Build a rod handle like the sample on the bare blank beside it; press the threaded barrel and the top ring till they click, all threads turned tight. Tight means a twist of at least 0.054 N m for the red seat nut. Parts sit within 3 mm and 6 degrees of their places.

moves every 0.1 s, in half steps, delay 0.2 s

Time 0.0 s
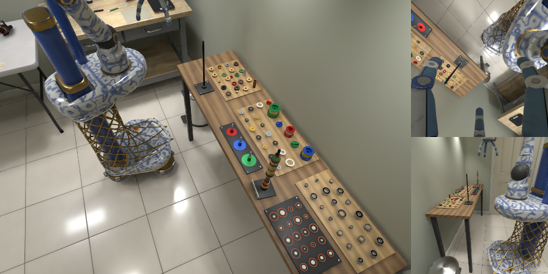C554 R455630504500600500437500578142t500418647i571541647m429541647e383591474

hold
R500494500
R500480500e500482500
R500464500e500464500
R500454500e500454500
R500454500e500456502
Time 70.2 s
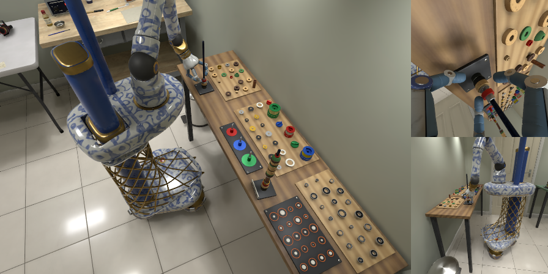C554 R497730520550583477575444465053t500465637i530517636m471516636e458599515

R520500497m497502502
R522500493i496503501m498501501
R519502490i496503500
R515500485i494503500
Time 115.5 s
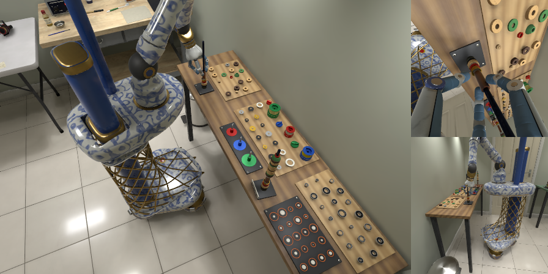C554 R499713518536591482583460461030t500472646i516513647m483509647e487587486

Ri505501500
Ri504500500m497503500
Ri503500499m497502499
Rm497502499
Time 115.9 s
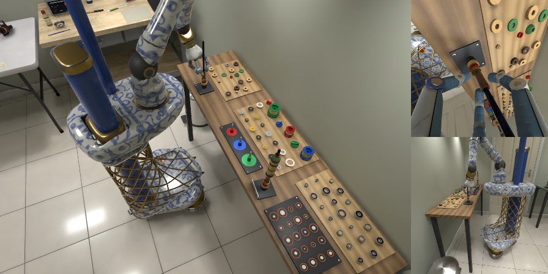C554 R499713518536592482583460461036t500472646i521515648m479512647e487587486

Ri502500499
Rm498501500
hold
R497500501t500489498i512506497m488507497
R488498505t500492492i506503490m494504490
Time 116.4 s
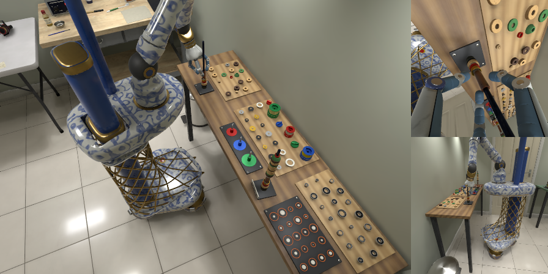C554 R499713518536592482583460461040t500472646i524514646m476514646e487587486

R477496513500498500500t500498489i501501487m499501487
R470492527502496501500t500505489i495497490m505497490
R471492542501492503500t500505496i502501501m498501501
R487494559502484505500t500501501i498499502m502499502
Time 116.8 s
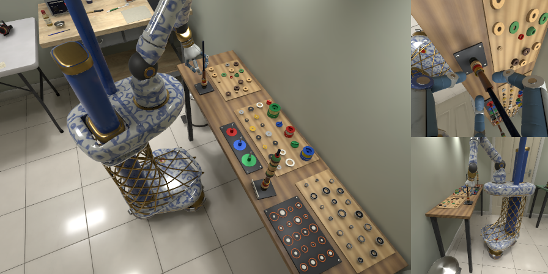C554 R497712519536591483583460461052t500465639i529517638m471517638e486587487

R504498574504476509500t500495503i498499498m502499498
R523502577505470512500t500500497i498499496m502499496e532526503
R537508571504466513500t500503496
R549514562503466515500t500501498i498499498m502498498
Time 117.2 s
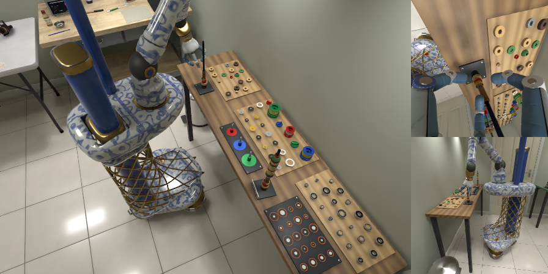C554 R494711533534593489589464473046t500466637i526515635m474515634e486590490

R554516553503466515500t500502500i493496497m507496497
R558518544503466515500t500502499i499499500m501499500
R561520539503466515500i497498499m503498499e558550480
R564522538502468517500t500499499i503502501m497502501
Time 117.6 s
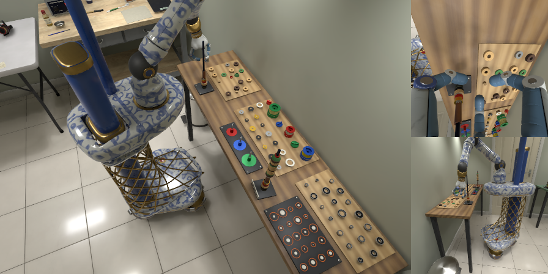C554 R504714546525597497597475495039t500469634i522513631m478513631e496597489

R568522538501468516500t500501500
R567520540499466515500
R567520540499466515500t500501500
R566522541497468514500
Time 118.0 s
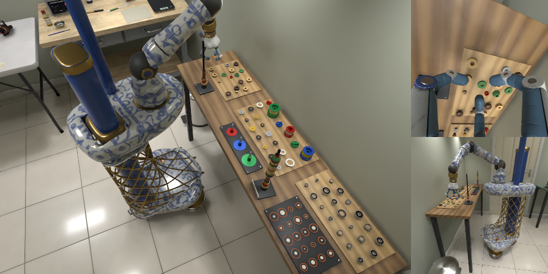C554 R518719554513599502597487518041t500471632i524514632m476514632e508609486

R562522541496470512500
R553526532498476508500e514574525
R543530520499482506500
R533530506
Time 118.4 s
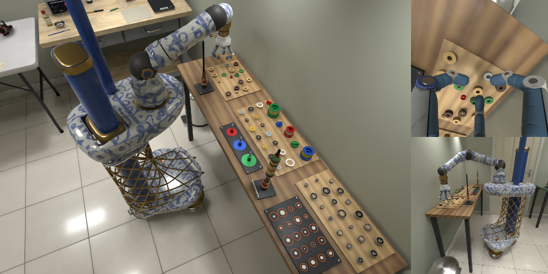C554 R531724563502600500592498540041t500471632i525515632m475514632e514625489

R519526499
R509518496
R505512496
hold
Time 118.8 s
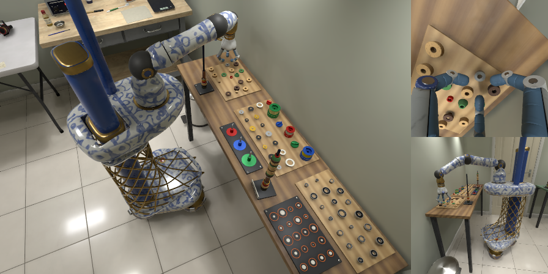C554 R537729564499600500589501545041t500471632i525515632m475514632e515635492

R501502498
hold
hold
R499514502t500503500i498499500m502499500
R501530503t500502500
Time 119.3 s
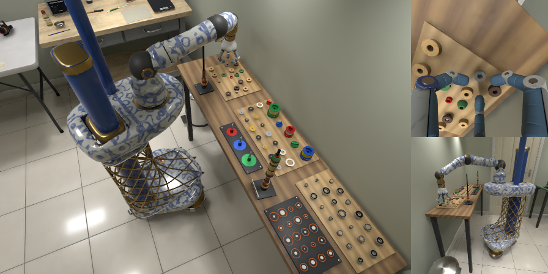C554 R538731563500600500589500545041t500471632i525515632m475514632e515636492

R501538503t500504499i495497498m505497498
R499534502t500499500i500499500m500500501
R500528500t500502499i497498499m503498499
R500518500t500500501i500500501m500500501
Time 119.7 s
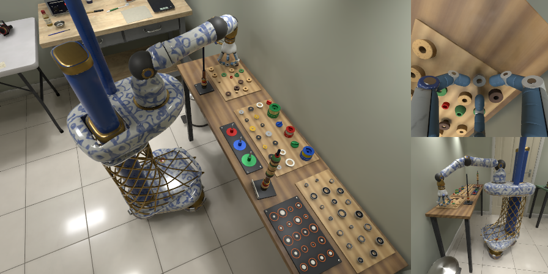C554 R538736564500600500589500545036t500474632i523513632m477513632e515640493

R500510500t500502500i497499500m503498499
Rt500500501i501501501m499500501
Ri501501501m499501501
hold
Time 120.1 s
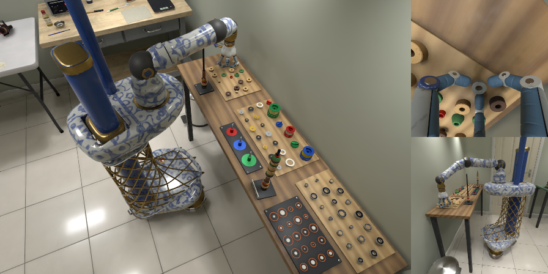C554 R538740564500600500589500545033t500475632i521512632m479512632e515642494

Rt500502501i499499501m501499501
R500500500t500508501i494496501m506496501
R500500500500498500500t500503500i498499500m502499500
Rt500502498i497498498m503498498
R500500500500500500500t500504497i494497496m506497496
Ri493496496m507496496
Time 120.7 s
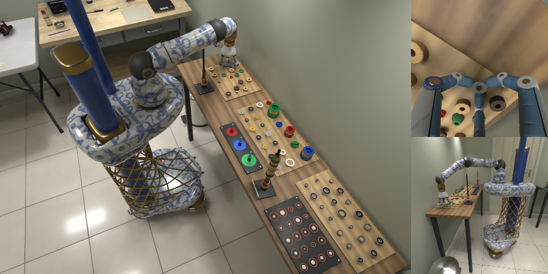C554 R538740564500600500589500545026t500479633i518511633m482510633e515642494

hold
Ri495497498m505497498
Rt500504498
R501498498
